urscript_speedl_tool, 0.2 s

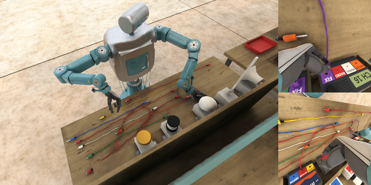R -215 823 447, 6 50 -86, 72 58 39, 13, tips 15 27 125, 15 67 125, 6 43 74. L 440 943 592, 92 1 -39, 2 -100 0, 2, tips 15 -35 124, 16 -59 125, 7 -45 63. Base. Camera 995, -6 81 58, 100 7 0

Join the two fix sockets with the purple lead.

speedl(in_tool([0.000, 0.000, 0.000, 0.00, 0.00, 0.00]), a=5) # right
rq_move(221) # right
set_thumb([0.000, 0.000, 0.000]) # right
set_index([0.000, 0.000, 0.000]) # right
set_middle([0.000, 0.000, 0.000]) # right
speedl(in_tool([-0.020, -0.001, 0.021, 0.00, -0.04, 0.01]), a=5) # left
rq_move(255) # left
set_thumb([0.000, 0.000, 0.000]) # left
set_index([0.000, 0.000, 0.000]) # left
set_middle([0.000, 0.000, 0.000]) # left
set_base([0.000, 0.000, 0.00])
